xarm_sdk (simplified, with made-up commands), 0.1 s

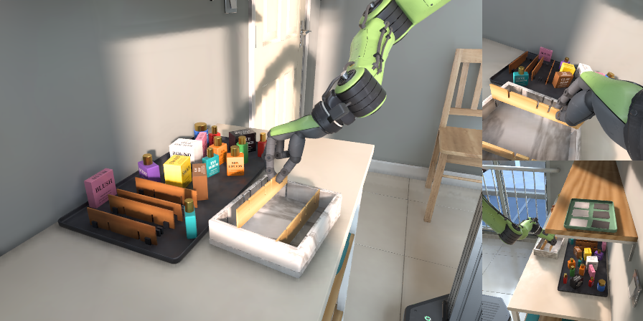R 332 -558 869, 25 -15 -96, -13 -98 12, 0, tips 15 39 124, 24 52 126, 6 53 125, -10 43 56. Base. Camera 924 -324 1189, -81 -43 -41, -46 89 -1
arm.set_servo_cartesian([332.3, -557.7, 869.3, 172.8, -15.5, -5.4])
arm.set_gripper_position(0)
arm.move_thumb(15.3, 39.0, 124.0)
arm.move_index(23.8, 52.1, 126.0)
arm.move_middle(6.5, 52.9, 125.2)
arm.move_ring(-10.1, 43.0, 56.0)
base.move(0.0, 0.0, 0.0)

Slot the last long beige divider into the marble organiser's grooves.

arm.set_servo_cartesian([332.4, -557.2, 866.1, 173.4, -15.9, -5.6])
arm.move_thumb(17.4, 50.4, 120.0)
arm.move_index(22.2, 45.8, 123.7)
arm.move_middle(6.1, 48.9, 123.4)
arm.move_ring(-10.1, 43.1, 56.0)
base.move(-0.2, 0.0, 0.0)
